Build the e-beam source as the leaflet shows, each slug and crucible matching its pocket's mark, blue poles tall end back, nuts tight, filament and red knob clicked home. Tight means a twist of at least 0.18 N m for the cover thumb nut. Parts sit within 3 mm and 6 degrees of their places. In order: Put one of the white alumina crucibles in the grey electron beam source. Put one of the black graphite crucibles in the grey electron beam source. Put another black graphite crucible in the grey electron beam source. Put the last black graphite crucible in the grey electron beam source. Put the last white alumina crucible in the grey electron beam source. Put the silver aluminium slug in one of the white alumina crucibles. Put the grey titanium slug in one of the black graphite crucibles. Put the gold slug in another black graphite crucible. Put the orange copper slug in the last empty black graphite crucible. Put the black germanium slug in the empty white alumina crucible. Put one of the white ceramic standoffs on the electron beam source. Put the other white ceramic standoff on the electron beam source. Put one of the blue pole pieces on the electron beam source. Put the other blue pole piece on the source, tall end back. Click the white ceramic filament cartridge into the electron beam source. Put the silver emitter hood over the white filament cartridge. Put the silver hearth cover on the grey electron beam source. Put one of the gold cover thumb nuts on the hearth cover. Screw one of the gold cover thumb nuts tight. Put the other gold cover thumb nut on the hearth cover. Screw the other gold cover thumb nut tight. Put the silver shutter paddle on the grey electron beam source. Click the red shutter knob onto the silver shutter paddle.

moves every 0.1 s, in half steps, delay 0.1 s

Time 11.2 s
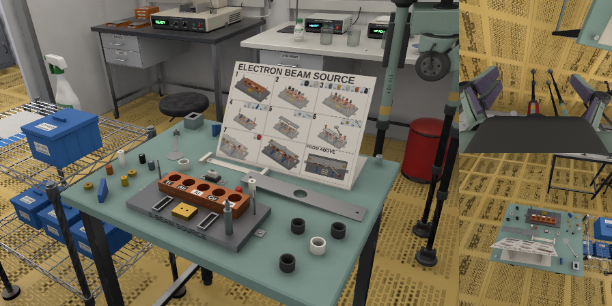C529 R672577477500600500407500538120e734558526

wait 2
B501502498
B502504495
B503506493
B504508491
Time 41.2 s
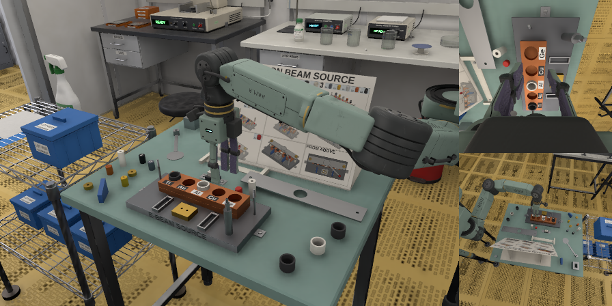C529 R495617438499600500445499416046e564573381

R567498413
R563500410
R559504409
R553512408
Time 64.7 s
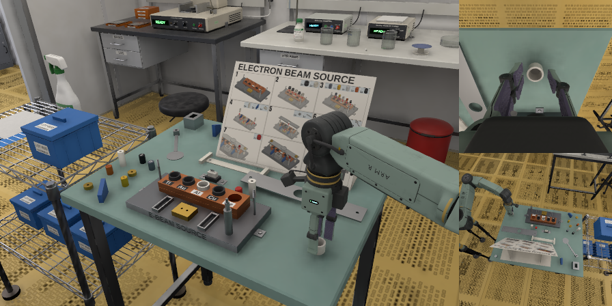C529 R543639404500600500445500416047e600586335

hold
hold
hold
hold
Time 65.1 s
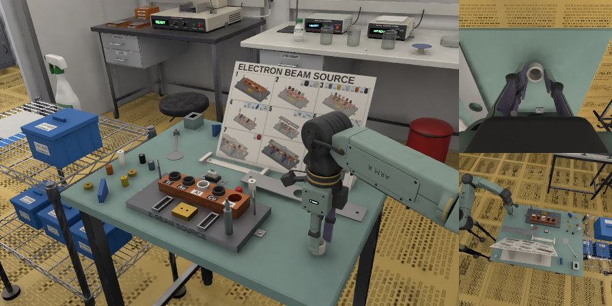C529 R543639404500600500445500416031e600586335

hold
R500500500500500500491
hold
R500486502
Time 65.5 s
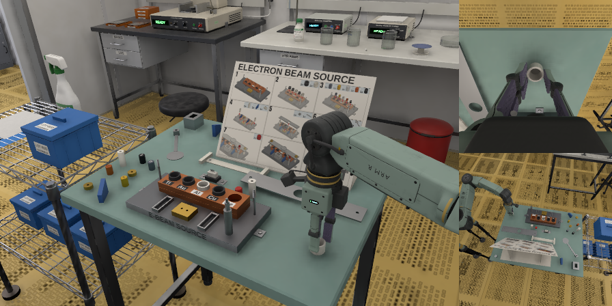C529 R543639404500600500445500416030e600586335

R497460504
R486436512
R471424523
R455428536
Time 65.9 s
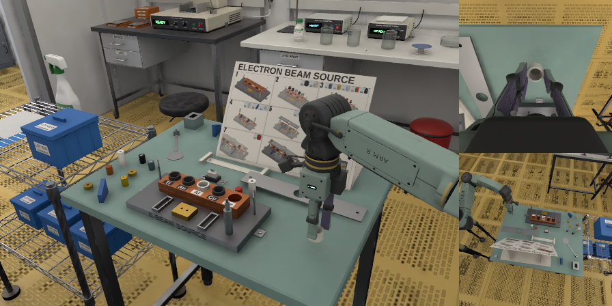C529 R540627407500600500445500416030e597580338

R440438548
R431450556
R426462560
R421470563
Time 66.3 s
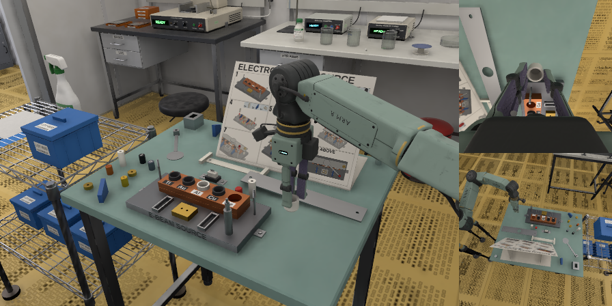C529 R525616418501600500445501416030e582573351

R421478565
R421490563
R421502563
R431520554
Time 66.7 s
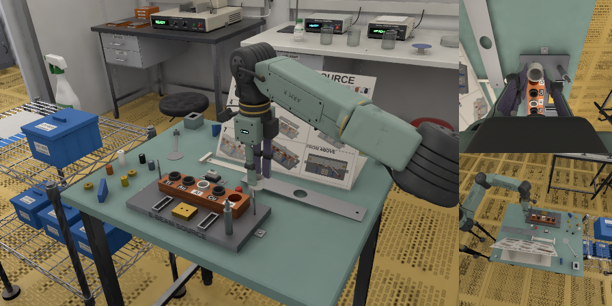C529 R510612430501600500445501416030e571571364

R445540543
R462552530
R479556514
R493544505
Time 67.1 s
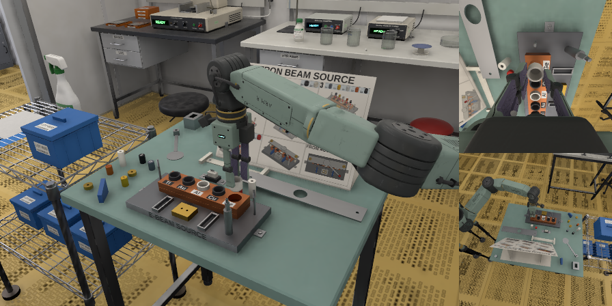C529 R500622439500600500445500416030e562576375

R498522502
hold
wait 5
R500502498
R500504498
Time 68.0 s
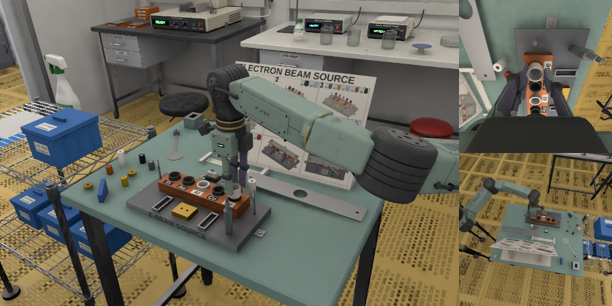C529 R499625439500600500445500416030e561577375

R500508500
R500510500
R500510500
R500510500
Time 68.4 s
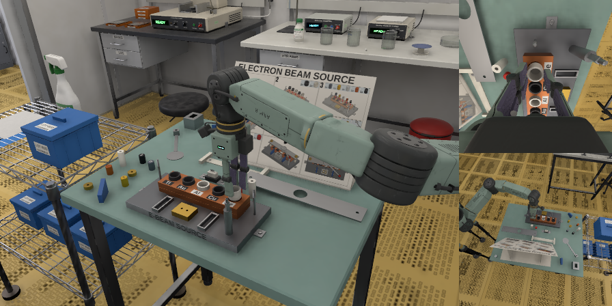C529 R500627439500600500445500416030e561578374

R500512500
R500512500
R500512500
R500510500
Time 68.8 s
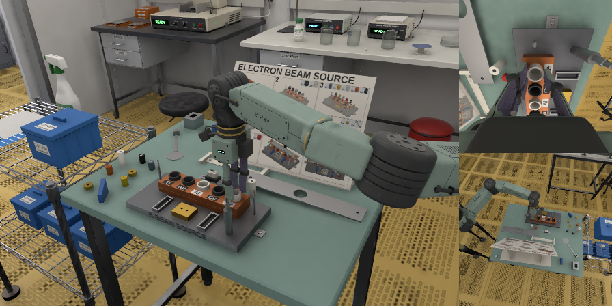C529 R499629439500600500445500416030e561579374

R500508500
hold
hold
R500502500500500500511
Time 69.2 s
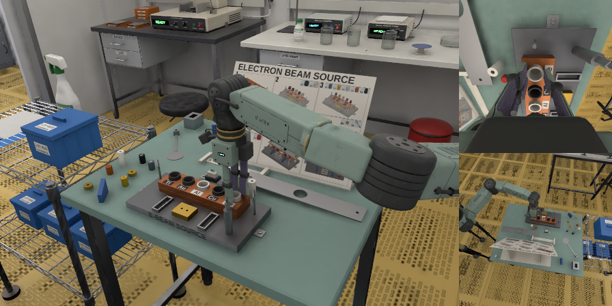C529 R499630439500600500445500416030e561580374

hold
hold
hold
hold
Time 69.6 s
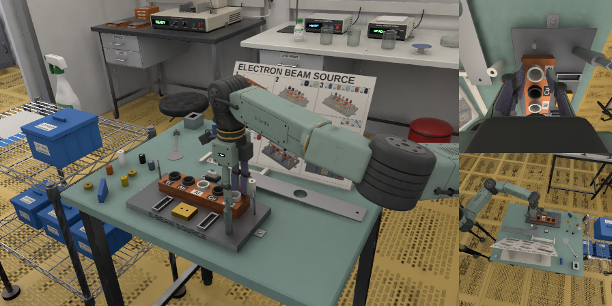C529 R499631439500600500445500416041e561580374

hold
R500484500
R500456500
R508436501500506500500
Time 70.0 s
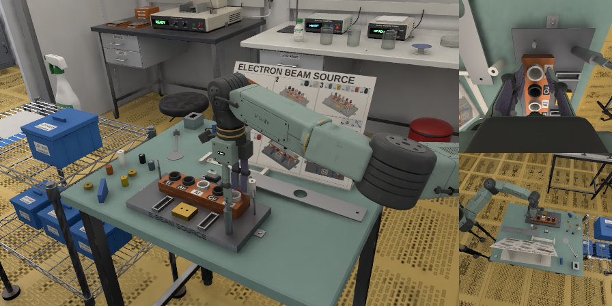C529 R499628439500600500445500416041e561579374

R520434500500514500500
R543448498500528500493
R568470496500548502500
R589486494500562502500
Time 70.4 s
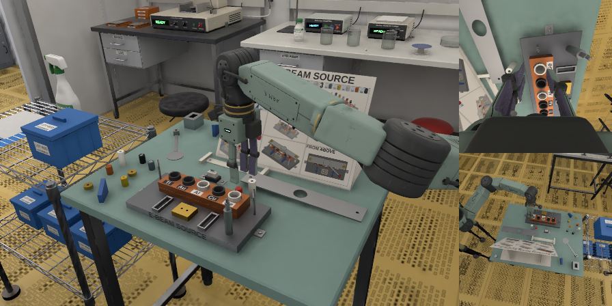C529 R506616439499600500432500426039e564573373

R601494494500572502500
R607498493500576502500
R609500494500578502500
R611500494498580502500
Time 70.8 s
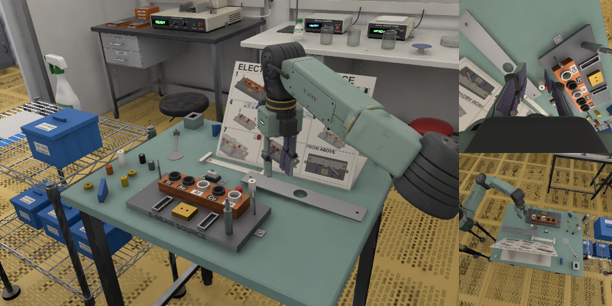C529 R528615438496600501404496471034e571574361

R611498494498578502500e536504460
R613498496498580502500e535500466
R612500500498580502500e525508472
R608502510495578503500e524492482
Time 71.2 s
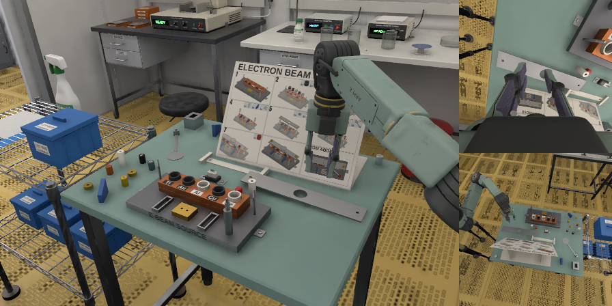C529 R552614437493600502405493529034e579576352

R606504520495578503500e509490498
R605504536495578503500e480498519
R599506549496576501500e456502539
R590510561494572501500
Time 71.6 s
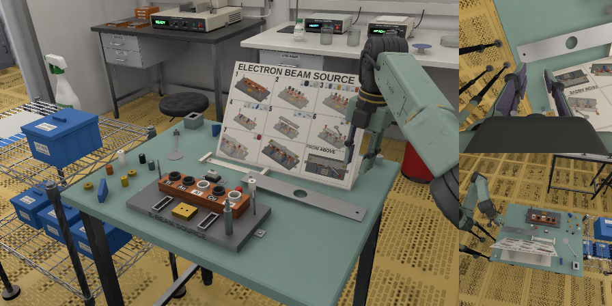C529 R574615442490599503436492577034e580575351

R583512570493566503500
R577512577495562503500e429482609
R572512584496560501500e432482626
R571512588496558501500e444474638
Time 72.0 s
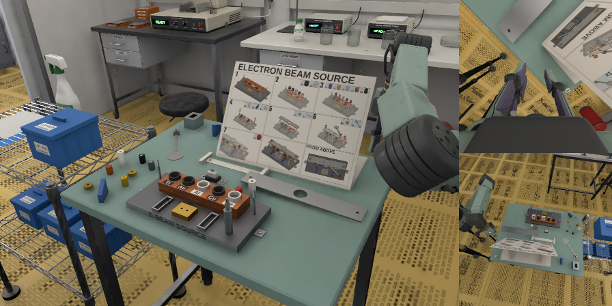C529 R593617460489599503485496599034e563570377

R569514588495558503500
R562516585497554504500e466490640
R547522578498542502500e470518631
R530532571498530502500e478522610
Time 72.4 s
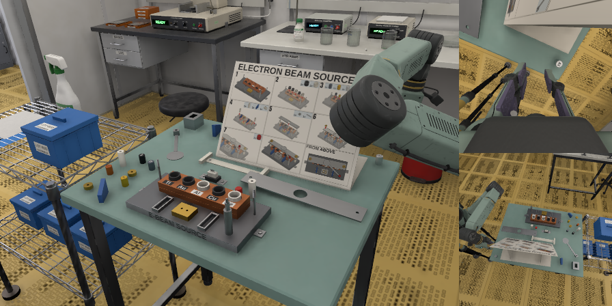C529 R605620475487599503520499598034e557566399

R510540559500516502500
R496542546502508500500
R490542541
R490532531
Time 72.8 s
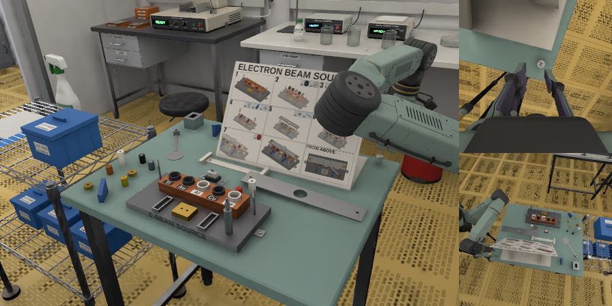C529 R606630488487599504532501595034e554570419

R495516515
hold
hold
hold
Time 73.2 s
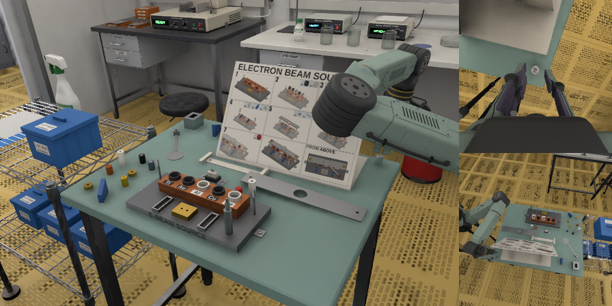C529 R606632490487599504531500595034e554571420

hold
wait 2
R500514500
R500528500
R500532500
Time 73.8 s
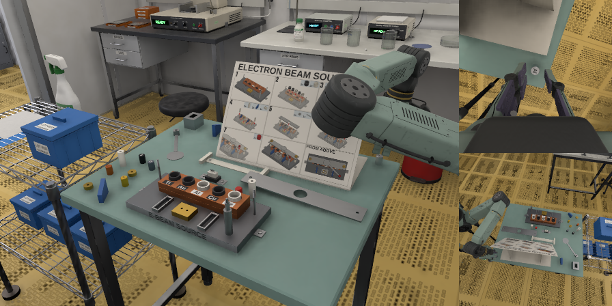C529 R606635490487599504531500595034e553572420

R500524500
R500514500
R500504500
hold
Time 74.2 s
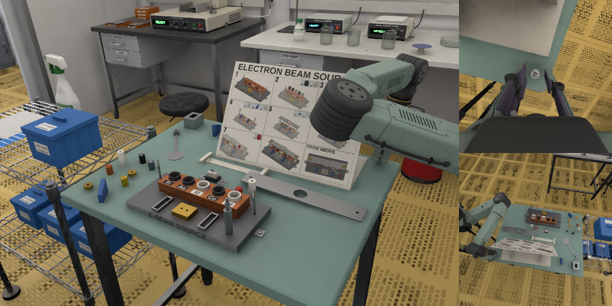C529 R606638490487599504531500595034e553574421

R500500500500500500481
R500500500
hold
hold
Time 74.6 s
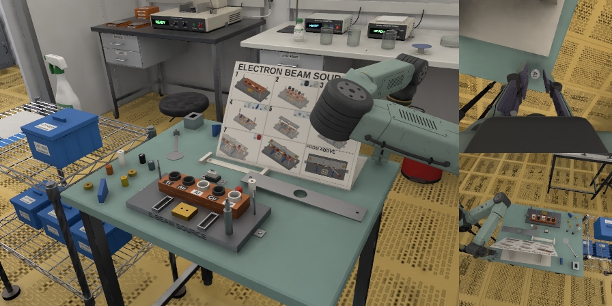C529 R606638490487599504531500595025e553574421

hold
hold
R500496500
R501476496500500500496
R502456488
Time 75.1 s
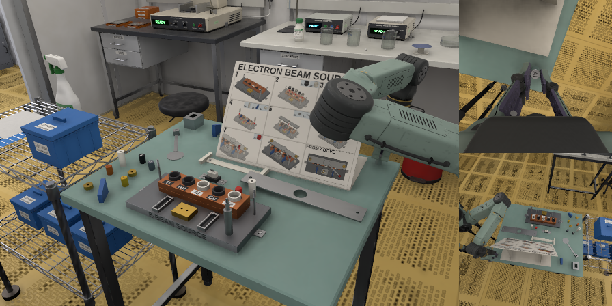C529 R606637490487599504531500595018e553573420

R506444467
R508442445
R493450426
R475460416
